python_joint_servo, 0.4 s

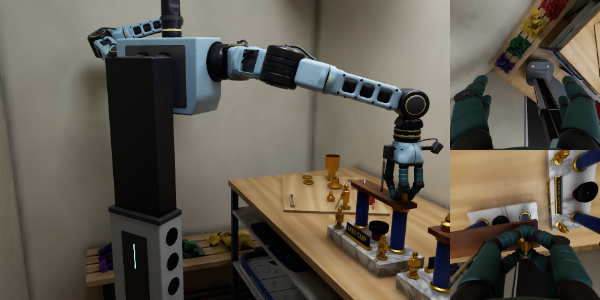R joints 89 134 -106 75 -85 74 -100, 23 -721 186, 0 0 -100, -76 -65 0, 0, tips 20 0 129, 19 6 131, -19 4 129, -19 -2 129. L joints 117 66 -90 122 -68 105 -32, 368 241 420, 0 0 -100, 0 -100 0, 112, tips 19 66 131, 19 -66 131, -19 -66 131, -19 66 131. Torso joints 864. Base. Camera -1031 -885 534, 82 52 -23, 54 -84 -1
right.servo_j([1.551, 2.340, -1.846, 1.308, -1.478, 1.289, -1.753])
right.gripper.move(0.000)
right.move_thumb(0.020, 0.000, 0.129)
right.move_index(0.019, 0.006, 0.131)
right.move_middle(-0.019, 0.004, 0.129)
right.move_ring(-0.019, -0.002, 0.129)
left.servo_j([2.037, 1.155, -1.574, 2.121, -1.179, 1.827, -0.553])
left.gripper.move(0.112)
left.move_thumb(0.019, 0.066, 0.131)
left.move_index(0.019, -0.066, 0.131)
left.move_middle(-0.019, -0.066, 0.131)
left.move_ring(-0.019, 0.066, 0.131)
torso.move(0.864)
base.move(0.000, 0.000, 0.000)

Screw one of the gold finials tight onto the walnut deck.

right.servo_j([1.516, 2.328, -1.857, 1.304, -1.449, 1.265, -0.655])
right.move_thumb(0.019, 0.011, 0.123)
right.move_index(0.019, -0.015, 0.119)
right.move_middle(-0.019, -0.014, 0.119)
right.move_ring(-0.019, 0.016, 0.118)
left.servo_j([2.036, 1.157, -1.575, 2.124, -1.181, 1.825, -0.553])
